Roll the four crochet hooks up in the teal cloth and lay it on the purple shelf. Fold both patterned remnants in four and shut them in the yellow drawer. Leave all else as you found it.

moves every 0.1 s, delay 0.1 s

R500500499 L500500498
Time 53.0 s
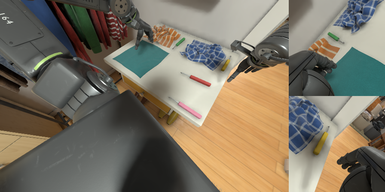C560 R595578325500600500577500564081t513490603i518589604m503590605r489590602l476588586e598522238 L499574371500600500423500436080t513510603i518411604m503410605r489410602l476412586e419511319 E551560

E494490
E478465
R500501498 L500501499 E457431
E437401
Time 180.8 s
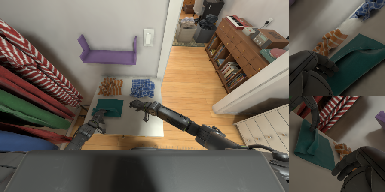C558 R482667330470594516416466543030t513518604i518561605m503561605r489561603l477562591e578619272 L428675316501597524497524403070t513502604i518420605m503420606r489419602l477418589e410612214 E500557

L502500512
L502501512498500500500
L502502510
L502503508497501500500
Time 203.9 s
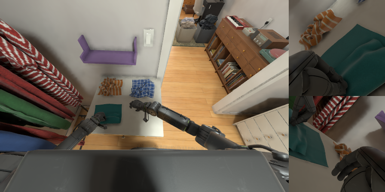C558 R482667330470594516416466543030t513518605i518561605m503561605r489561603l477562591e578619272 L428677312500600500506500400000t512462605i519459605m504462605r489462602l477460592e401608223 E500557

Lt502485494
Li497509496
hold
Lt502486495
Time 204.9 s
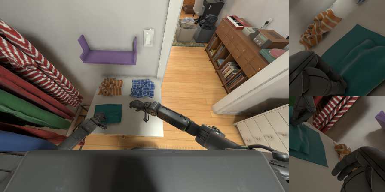C558 R482667330470594516416466543030t513518605i518561605m503561605r489561603l477562591e578619272 L428677312500600500506500400000t512461605i518458605m503462605r489462602l477460592e401608223 E500557

L502495497
L502493497
L501492496
L501491495
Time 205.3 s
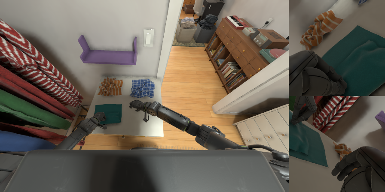C558 R482667330470594516416466543030t513518604i518561605m503561605r489561603l477562591e578619272 L428675311500600500507500400000t512461605i518458605m503462605r489462602l477460592e400606222 E500557

L501491494t501502500i499500500m500496500r500496500l500496500
L501491493
L502491492
L502492493t501500499
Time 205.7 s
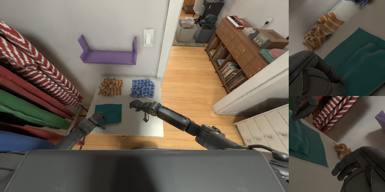C558 R482667330470594516416466543030t513518604i518561605m503561605r489561603l477562591e578619272 L428672310500600500507500400000t512463605i518456606m503460605r489459602l477458592e399605221 E500557

L501494494t501499499i500503499
L501496496t501498499
Lt501497499i500503499m501500500
hold
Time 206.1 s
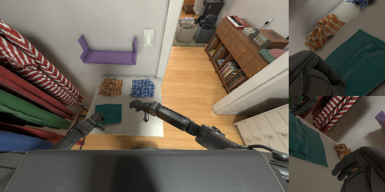C558 R482667330470594516416466543030t513518604i518561605m503561605r489561603l477562591e578619272 L428669308500600500507500400000t512463604i518457606m503459605r489458602l477457592e398603220 E500557

hold
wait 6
Lt500497498i500502499
Lm499500500
hold
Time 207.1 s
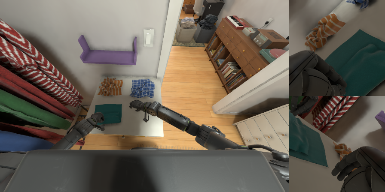C558 R482667330470594516416466543030t513518605i518561605m503561605r489561603l477562591e578619272 L428669308500600500507500400000t512463604i518457606m504459605r489458602l477457592e398603219 E500557

L502501499
L503500502497500500500t500502500i500498500m500496500r500496500l499496501
L505498506494500500500t500512501i501489502m500490501r500489501l499489501
L507496511488500499500t500519501i500482501m500483501r500486500l499484500
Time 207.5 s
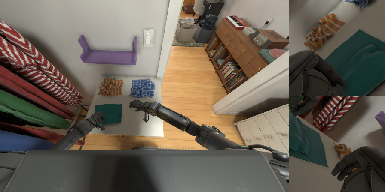C558 R482667330470594516416466543030t513518604i518561605m503561605r489561603l477562591e578619272 L428669309500600497507497400000t512466604i519454606m503455605r489454602l476452592e397603222 E500557

L509494516484501499500t500517500i500483500m500487500r500486500l500488500
L510492519481501499500t500510500i499491499m500490500
L511491519481501499500r500495500l501495499
L510494518480501499500
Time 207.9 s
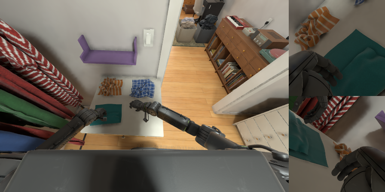C558 R482667330470594516416466543030t513518604i518561605m503561605r489561603l477562591e578619272 L431667314501598480506480402029t512482604i519439606m503441606r489441602l476441592e396605232 E500557

L510497518480500499500e506503548
L508501517481499499500t501499500i499501499l500499500e506500549
L507504517481498498500e507496548
L507506516481497498500e505490550
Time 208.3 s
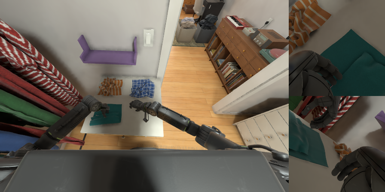C558 R482667330470594516416466543030t513518605i518561605m503561605r489561603l477562591e578619272 L433666319503590457506457410030t512482604i518439605m503440606r489439602l477437591e399607248 E500557

L507507515481497498500e503481554
L506507515481497499500e503476555
L504507515481496499500e507475554
L503508514483496499500e512480547
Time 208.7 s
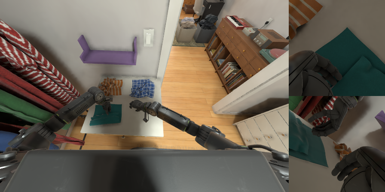C558 R482667330470594516416466543030t513518605i518561605m503561605r489561603l477562591e578620271 L436668324507578437507437423029t513482604i517440605m503440606r489439602l477437592e400602266 E500557

L503509512486497499500e516486539
L503511508490499499500e517493528
L502513504e514497519
L501514500497500500500e511499512
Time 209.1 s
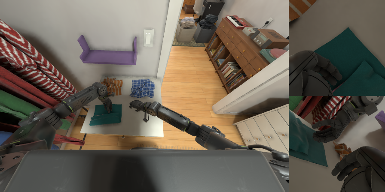C558 R482667330470594516416466543030t513518604i518561605m503561605r489561603l477562591e578620271 L436671328510566425509425435029t513482604i517440605m503440606r489439602l477437592e405597279 E500557

L501512498e508500508
L501510497e505499506
L501507495e502499505
L501506494e500497503
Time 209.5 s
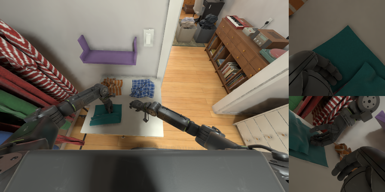C558 R482667330470594516416466543030t513518605i518561605m503561605r489561603l477562591e578620271 L436676328510564424509423436029t513482604i517440605m503440606r489439602l477437592e407597282 E500557

L501504494e499497502
L501502493e498496502
L501501492e497496501
L501501491e496495501
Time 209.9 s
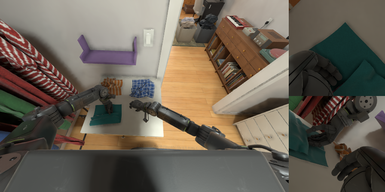C558 R482667330470594516416466543030t513518604i518561605m503561605r489561603l477562591e578620271 L436677326510565424509424436029t513482604i517440605m503440606r489439602l477437592e406596283 E500557

L501501491m501499499e496495501
L500500491e496495501
L501500491m501498500e496495500
L501500491m500497500
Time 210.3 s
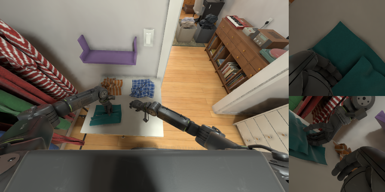C558 R482667330470594516416466543030t513518605i518561605m503561605r489561603l477562591e578620271 L436677324510565425509424436029t513482604i517440605m504441604r489439602l477437592e404594282 E500557

L501500493m500497501
hold
L501501497
hold
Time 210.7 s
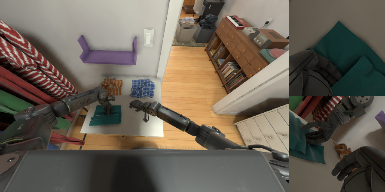C558 R482667330470594516416466543030t513518604i518561605m503561605r489561603l477562591e578620271 L436677322510565425509424436030t513482604i517440605m504439605r489439602l477437592e403593282 E500557

Lm499498501
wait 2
L501500497
L501499497
L501497497
L501496498
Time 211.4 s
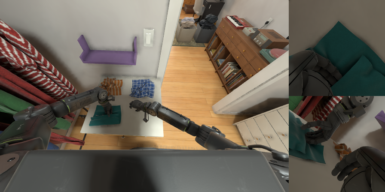C558 R482667330470594516416466543030t513518604i518561605m503561605r489561603l477562591e578620271 L436676322510565425509424436030t513482604i517440605m503439606r489439602l477437592e402592282 E500557

L501495498
L502494498m500501499e498494502
L502494498e498492505
L501494498e498492505
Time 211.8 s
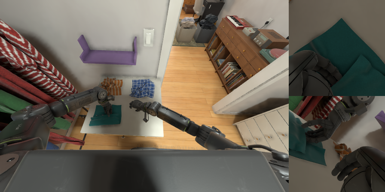C558 R482667330470594516416466543030t513518604i518561605m503561605r489561603l477562591e578620271 L436675321510565424509424436030t513482604i517440605m503438605r489439602l477437592e402592281 E500557

L501495496m500501500
L501495495
L501495493
L501495493
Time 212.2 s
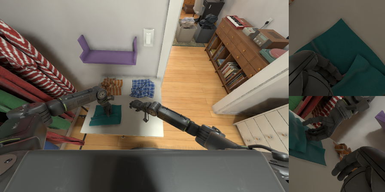C558 R482667330470594516416466543030t513518604i518561605m503561605r489561603l477562591e578620271 L436673321510565424509424436030t513482604i517440605m503439605r489439602l477437592e400589282 E500557

L501494493
L501495492
L500495491501500500500
L500495490502500500500
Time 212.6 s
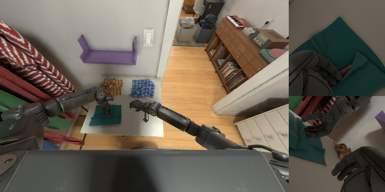C558 R482667330470594516416466543030t513518605i518561605m503561605r489561603l477562591e578620271 L436671318510565425509424436030t513482604i517440605m503439605r489439602l477437592e398588280 E500557

L499494489503500500500
L500494489503500501500
L499495491
L500497493502500501500
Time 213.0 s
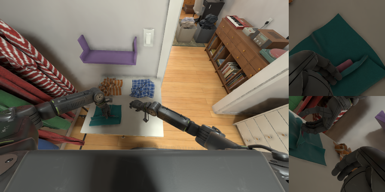C558 R482667330470594516416466543030t513518604i518561605m503561605r489561603l477562591e578620271 L435669316510567427509426433030t513482604i517440605m503439605r489439602l477437592e395586278 E500557

hold
hold
L501500498
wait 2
L507500506502501500500
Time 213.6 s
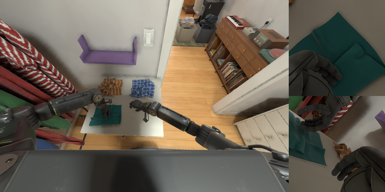C558 R482667330470594516416466543030t513518604i518561605m503561605r489561603l477562591e578620271 L435669314510568428509427432030t513482604i517440605m503439605r489439602l477437592e394585276 E500557

L513501514504502500500
L519502522507503501500
L520504524507503501500
L515508519
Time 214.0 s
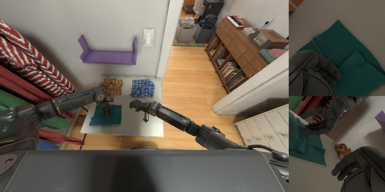C558 R482667330470594516416466543030t513518604i518561605m503561605r489561603l477562591e578620271 L438669319508571430508430429030t513482604i517440605m503439605r489439602l477437592e396587279 E500557

L509511511503501500500
L503512505
L501512501
L501511499
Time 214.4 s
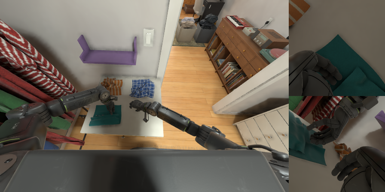C558 R482667330470594516416466543030t513518604i518561605m503561605r489561603l477562591e578620271 L441673325507574433507433426030t513482604i517440605m503439605r489439602l477437592e401590282 E500557

L501510497
L502508496
L501506495
L501504493
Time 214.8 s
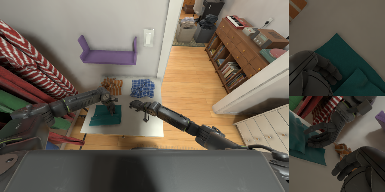C558 R482667330470594516416466543030t513518604i518561605m503561605r489561603l477562591e578620271 L441676324507574434507433426030t513482604i517440605m503439605r489439602l477437592e402591282 E500557

L501502492
L501500492
L501499493
L501498494
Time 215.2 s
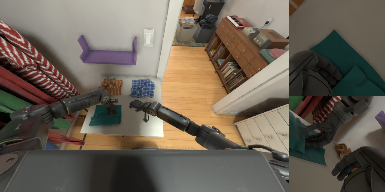C558 R482667330470594516416466543030t513518605i518561605m503561605r489561603l477562591e578620271 L441677322507575434507433426030t513482604i517440605m503439605r489439602l477437592e401591281 E500557

L501497495
L501496496
L501496496
L501497496
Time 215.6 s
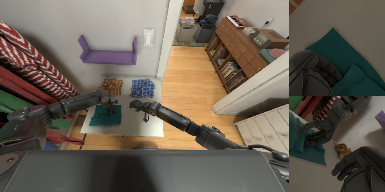C558 R482667330470594516416466543030t513518604i518561605m503561605r489561603l477562591e578620271 L441676321507575434507433426030t513482604i517440605m503439605r489439602l477437592e400590280 E500557

L501498496
L501498495
L501498494
L501498493
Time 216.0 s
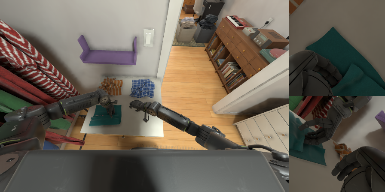C558 R482667330470594516416466543030t513518605i518561605m503561605r489561603l477562591e578620271 L441675320507575434507433426030t513482604i517440605m503439605r489439602l477437592e399590279 E500557

L501499492
L501500492e496496499
L501500492
L501500492
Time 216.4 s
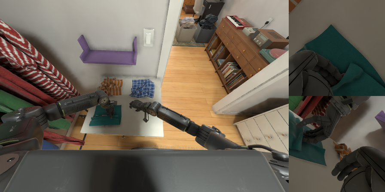C558 R482667330470594516416466543030t513518605i518561605m503561605r489561603l477562591e578620271 L441674318507575434507433426030t513482604i517440605m503439605r489439602l477437592e398590278 E500557

L501500491
L501500492
L501500494
hold
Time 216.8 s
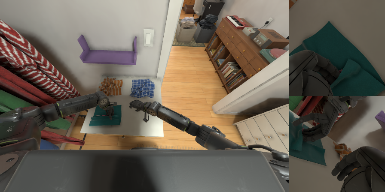C558 R482667330470594516416466543030t513518605i518561605m503561605r489561603l477562591e578620271 L441674316507575434507434426030t513482604i517440605m503439605r489439602l477437592e397589278 E500557

hold
hold
L500500497
L499500496m501500500
L498500495
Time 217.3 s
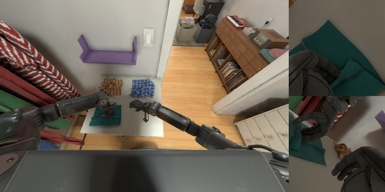C558 R482667330470594516416466543030t513518604i518561605m503561605r489561603l477562591e578620271 L441674315507575434507433426030t513482604i517440605m503439605r489439602l477437592e396588277 E500557

L497500495
L496500494
L495500494
L495500494m499499501
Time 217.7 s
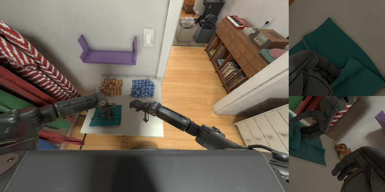C558 R482667330470594516416466543030t513518604i518561605m503561605r489561603l477562591e578620271 L439674314507575434507434426029t513482604i517440605m504440605r489439602l477437592e395588276 E500557

L495500494
L496500494
L496500494
L496500494
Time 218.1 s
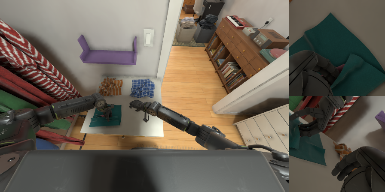C558 R482667330470594516416466543030t513518604i518561605m503561605r489561603l477562591e578620271 L437674312507575434507434426030t513482604i517440605m503439606r489439602l477437592e394587275 E500557

L496500494
L497500495
L498500496m500501499
L499500497
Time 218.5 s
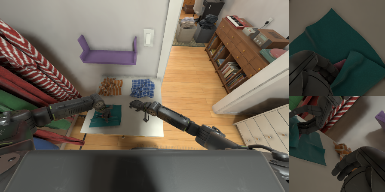C558 R482667330470594516416466543030t513518604i518561605m503561605r489561603l477562591e578620271 L436674311507575434507433426030t513482604i517440605m503439606r489439602l477437592e392586273 E500557

hold
hold
hold
Lt500496500i500504500m500504500r500505500l500505500
L501501499
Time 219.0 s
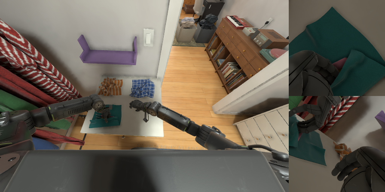C558 R482667330470594516416466543030t513518605i518561605m503561605r489561603l477562591e578620271 L435673310507575434507433426029t513482604i517440605m503440605r489439602l477437592e392586273 E500557

L501502500t500496500m500504500r500506500l500505500
L501502501t500496500i500504500m500504500r500506500l500505500
L501502502m500504500r500506500l500505500
L501502502t500497500i500504500m500504500r500506500l500505500
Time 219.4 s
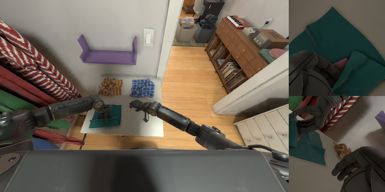C558 R482667330470594516416466543030t513518604i518561605m503561605r489561603l477562591e578620271 L435674311507575434507433426019t513477604i517445605m503445605r489447602l477444592e392586273 E500557

L501502502t500497500i500504500m500505500r500506500l500505500
L502502501t500496500i500504500m500504500r500506500l500505500
L502502501t500496500i500504500m500505500r500506500l500505500
L501502501t500496500i500504500m500505500r500506500l501505500
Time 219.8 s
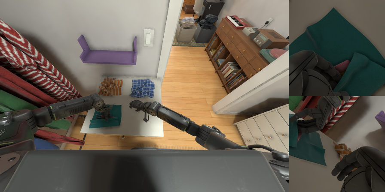C558 R482667330470594516416466543030t513518604i518561605m503561605r489561603l477562591e578620271 L435675312507575434507433426010t513473604i517450605m503451605r489454603l476451592e393587274 E500557

L501502501t500496500i500504500m500505500r500506500l501505500
Lt500496500i500504500m500505500r500505499l500505500
L501501499t500496500i500505500m500505500l500505500
L501501499t500496500i500505500m500505500l500504500
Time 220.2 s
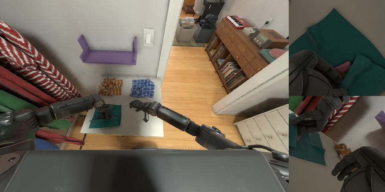C558 R482667330470594516416466543030t513518604i518561605m503561605r489561603l477562591e578620271 L435675313507575434507433426000t513468604i517454605m503457605r489461602l477457592e394587274 E500557

Lt500495500i500505499m500505500
Lt500494500i500506499
Lt500492499i500506498
Lt500491497i500504498m501504498
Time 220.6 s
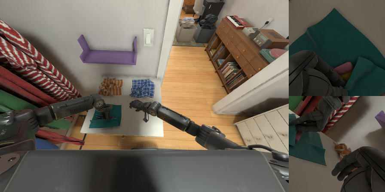C558 R482667330470594516416466543030t513518604i518561605m503561605r489561603l477562591e578620271 L435675313507575434507433426000t513468606i518457606m503459607r489462602l477460592e394587274 E500557

Lt501486495i499506498m501505497
Lt501482493i499508497m501506496
L501499498m501506497
L501497497501500500500
L500493495502500501500
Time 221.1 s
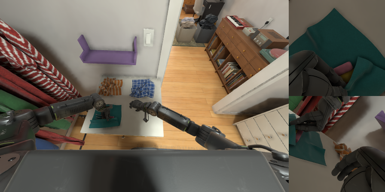C558 R482667330470594516416466543030t513518605i518561605m503561605r489561603l477562591e578620271 L435675313507575434507433426000t512468606i518459605m503459607r489462602l477460592e394587274 E500557

L500490494503500501500
L499488493504500501500
L500488493504500500500
L499488491506500500500
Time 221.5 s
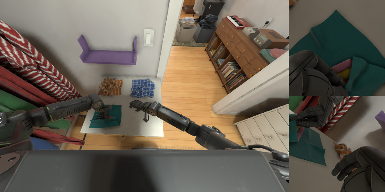C558 R482667330470594516416466543030t513518604i518561605m503561605r489561603l477562591e578620271 L434671311506578437508437423000t513468606i518459605m504459607r489462602l477460592e390584271 E500557

L498489489508500501500
L497490486510500501500
L497490485511500501500
L498491483511500501500
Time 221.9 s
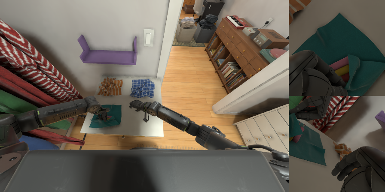C558 R482667330470594516416466543030t513518604i518561605m503561605r489561603l477562591e578619271 L433668308505584446508446416000t513468606i518459605m504459607r489462602l477460592e386581265 E500557

L498492483511500501500
L499494482511500501500
L499497482511500501500
L500499481512500501500
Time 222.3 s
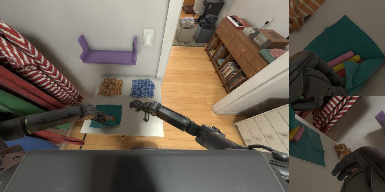C558 R482667330470594516416466543030t513518604i518561605m503561605r489561603l477562591e578619272 L432665303504590457509457410000t513468606i518459605m504459607r489462602l477460592e383578260 E500557

L500501480512500501500
L501503481511500501500
L502507482510500501500
L502510484509500501500
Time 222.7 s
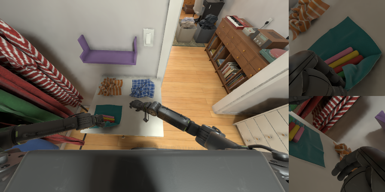C558 R482667330470594516416466543030t513518604i518561605m503561605r489561603l477562591e578619272 L431666297503596472510471405000t513468606i518459605m504459607r489462602l477460592e381576253 E500557

L502511485509500501500
L502510486508500501500
L503508488506500500500
L503506491504500500500
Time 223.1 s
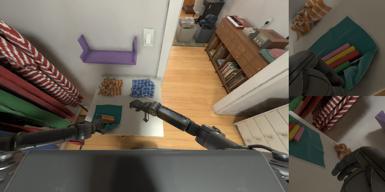C558 R482667330470594516416466543030t513518605i518561605m503561605r489561603l477562591e578619272 L431669294502598480510480402000t513468606i518459605m504459607r489462602l477460592e381577251 E500557

hold
hold
hold
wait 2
Le499499492
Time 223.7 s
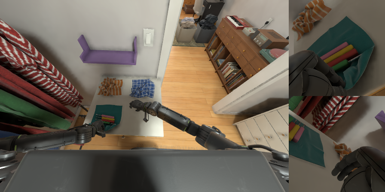C558 R482667330470594516416466543030t513518604i518561605m503561605r489561603l477562591e578619272 L432670292502598483510483402000t513468606i518459605m504459607r489462602l477460592e381578250 E500557

L501501499e499503485
Le500506480
Le501507479
Le502508477
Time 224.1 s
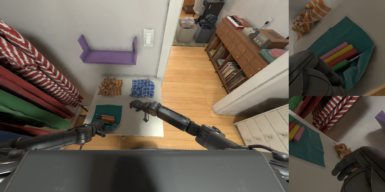C558 R482667330470594516416466543030t513518604i518561605m503561605r489561603l477562591e578619272 L432670292502598482510482402000t513468606i518459605m504459607r489462602l477460592e381580246 E500557

Le503509476
Le505511474
L501500499501500501500e507513472
Le510515469
